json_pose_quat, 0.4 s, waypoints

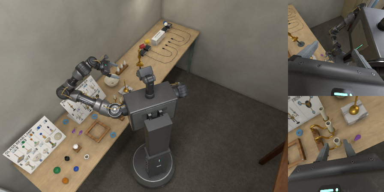R 383 108 186, 58 27 -77, 37 -93 -5, 46. L 320 161 687, -8 -78 -62, -99 15 -6, 110. Base. Camera -722 277 1752, 57 -17 -80, -34 -94 -4
{"right": {"position": [0.383, 0.108, 0.186], "rotation": [0.084, -0.926, -0.171, -0.326], "gripper": 0.046}, "left": {"position": [0.320, 0.161, 0.687], "rotation": [0.313, 0.576, -0.692, 0.303], "gripper": 0.110}, "base": [0.000, 0.000, 0.000]}

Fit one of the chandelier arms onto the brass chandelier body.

{"right": {"position": [0.414, 0.122, 0.119], "rotation": [0.086, -0.927, -0.170, -0.322]}, "left": {"position": [0.320, 0.160, 0.687]}}
